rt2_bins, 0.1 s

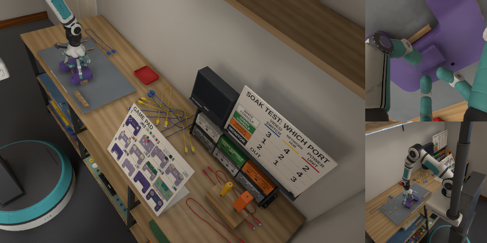R 532 74 881, -4 0 -100, 100 -4 -4, 31, tips 0 -23 132, 113 -37 129, 14 19 133, -14 19 133, -112 -36 130. Base. Camera 40 -1109 1983, 51 37 -78, 73 -66 17

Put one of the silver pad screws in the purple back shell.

0 120 115 130 127 127 128 218 128 128 128 128 128 128 128 128 128 128 128 128 128 128 128 128 128 128
